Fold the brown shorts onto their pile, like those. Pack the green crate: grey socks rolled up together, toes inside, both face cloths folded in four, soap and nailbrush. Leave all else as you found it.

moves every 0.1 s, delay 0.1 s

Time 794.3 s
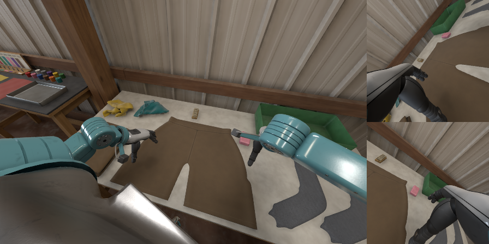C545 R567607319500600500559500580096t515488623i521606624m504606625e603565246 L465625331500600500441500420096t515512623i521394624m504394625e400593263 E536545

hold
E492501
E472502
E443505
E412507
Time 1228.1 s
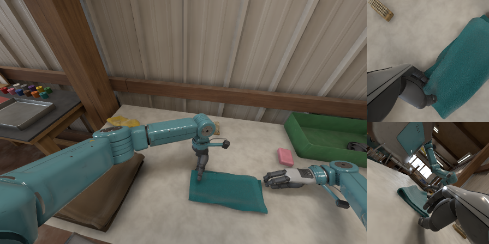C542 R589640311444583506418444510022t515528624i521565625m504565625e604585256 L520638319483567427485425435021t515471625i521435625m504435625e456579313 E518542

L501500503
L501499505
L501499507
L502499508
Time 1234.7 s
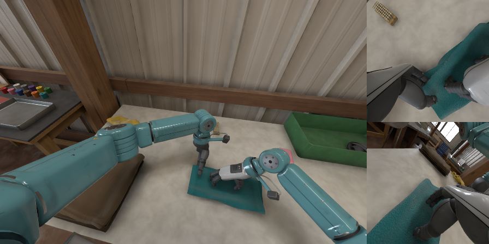C542 R545642312500600500403500524068t515505624i521588625m504588625e599597245 L522637325483567427485425435022t515472624i521435625m504435625e460577313 E518542

L503498517501500500500t500502500i500498500m500497500
L503495521502500500500t500504500i500496500m500495500
Rm500501501 L502492523504501499500
L498486520509502498500
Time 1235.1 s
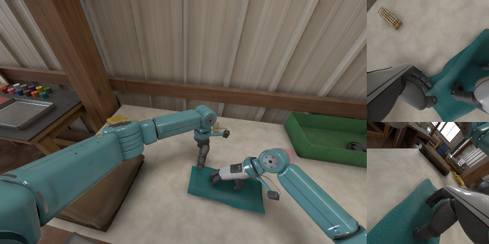C542 R545642312500600500403500524068t515505624i521588626m504588625e599597245 L523636332483568428485427434029t515475625i521431625m504431625e465574314 E518542

Ri500502499 L494480515513504497500
L490477511515505496500
L488478510514505495500t500502500i500498500m500498500e467490509
L486480511514505495500t500504500i500496500m500496500
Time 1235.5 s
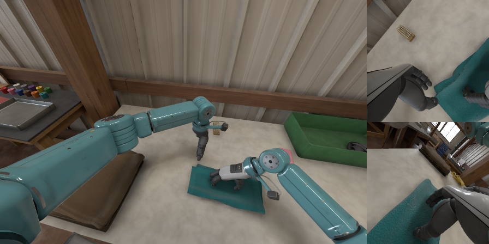C542 R545642312500600500403500524068t515505624i521588625m504588626e599597245 L520628339483581443477441423032t515476625i521430625m504429625e454570317 E518542

Ri499501500 L485482512514505494500i500496500
Rm500501500 L483483511513505494500
L482484512513505493500
Ri500501500 L482485512513505493500
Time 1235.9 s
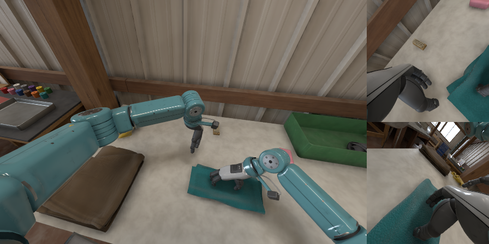C542 R545642312500600500403500524068t515505624i521588625m504588626e599597245 L514621345487592462467460415039t515480624i521426625m504426625e440568318 E518542

L481486512513505493500
Rt501500501 L481486512512505494500
Rm501501500 L481486512512505494500
L481485512513505493500
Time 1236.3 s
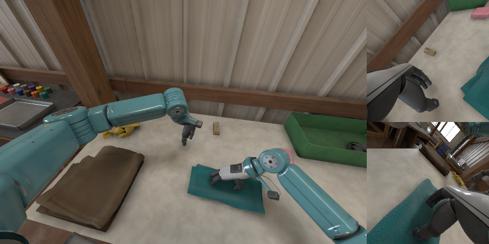C542 R545642312500600500403500524068t515505625i521588625m504588626e599597245 L506615350494598481457480412039t515480624i521426625m504426625e426566316 E518542

Rt501499500i501500500m500500499 L481486512513505493500
Rt500503500i500497501m500498500 L481486512513505493500
Rt500507500i500494500m500497500 L481487512512505493500
Rt500509500i500493500m500496500 L481486512513505493500
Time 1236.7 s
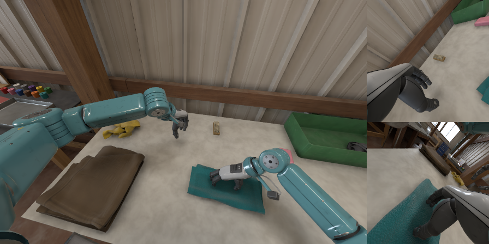C542 R545642312500600500403500524067t515505625i521588626m504588625e599597245 L500609356503600497451499413039t515480624i521426625m504426625e416566313 E518542

Rt500509500i500494500 L481487512513505493500
Rt500505499i500496500m500497500 L481486512513505493500
Ri500497500m500497500 L481487512512505494500
Ri500497499m500496500 L483488511511504494500e478492486
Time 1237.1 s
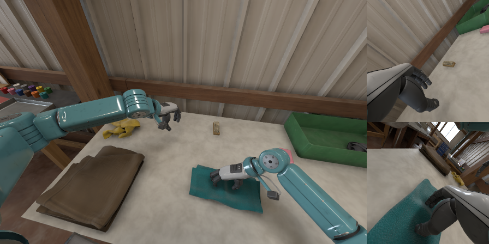C542 R545642312500600500403500524055t515513625i521582626m504584625e599597245 L492603361513598516446520419039t515480624i521426625m504426625e404564306 E518542

Ri500497500m500496500 L485490509510504495500
L490493506507503496500
Ri500498500 L494496504504502497500
Rm500498500 L497498503
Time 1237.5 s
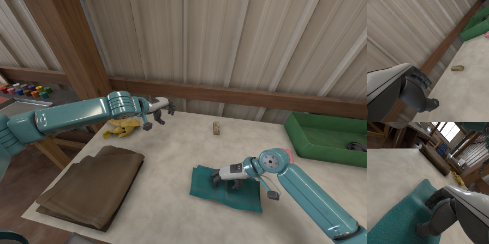C542 R545642312500600500403500524051t515513624i521579625m504580625e600597245 L486599366522593529443536426039t515480624i521426625m504426625e396561300 E518542

L499500502501500500500
hold
hold
hold
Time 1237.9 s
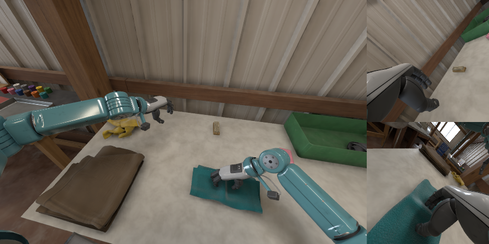C542 R545642312500600500403500524050t515514624i521579625m504579625e599597245 L485598366523593530443538427039t515480624i521426625m504426625e396561300 E518542

Rt500505500i500496500m500498500
Rt501511499i500492499m500495499
Rt501519497i500488498m500493499
Ri500489498m500493499
Ri500492499m500494500
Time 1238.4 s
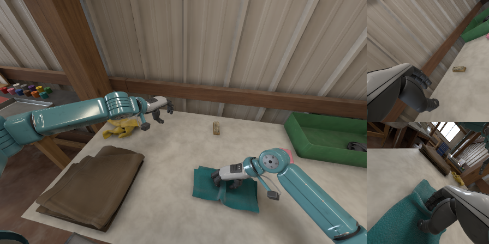C542 R545642312500600500403500524027t516529622i521568624m504572624e599597245 L485598366523593530443538427039t515480624i521426625m504426625e396561300 E518542

Rt500502500i500496500
Rt500497502i500499501
R501502500m500498501
Rt500497501i500501501
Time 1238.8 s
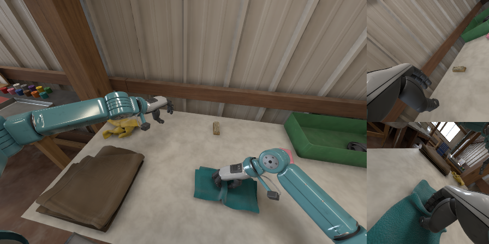C542 R545642312500600500403500524023t516529623i521565625m505569625e599598245 L485598366523593530443538427039t515480624i521426625m504426625e396561300 E518542

Ri500500501m500498501
Rt499497501i500501501
R501502499t499495501i500504500m500501500
Rt499493501i500507500m500504500
Rt500493501i500508501m500505500 L500500500
Rt500493501i500507501m500505500
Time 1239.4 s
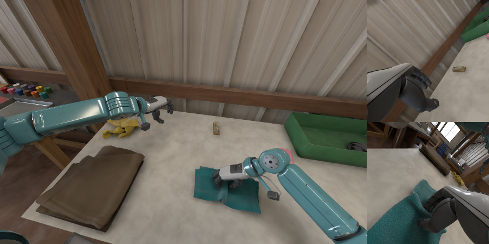C542 R545642312500600500403500524031t515524624i521570625m504571625e600598245 L485598366523593530443538427039t515480624i521426625m504426625e396561300 E518542

R500502500t500494501i500506501
Rt500494500m499503500
Rt500495500m499502501
R501501500t500502500i500499500
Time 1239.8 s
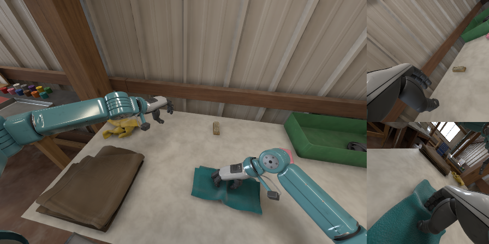C542 R545642312500600500403500524040t515519624i521574626m504575625e600597245 L485598366523593530443538427039t515480624i521426625m504426625e396561300 E518542

Rt501510499i500495499m500498500
R500502500t501517497i500490498m501495499
Rt502520495i500487497m501493498
Rt501516496i500489498m500494499
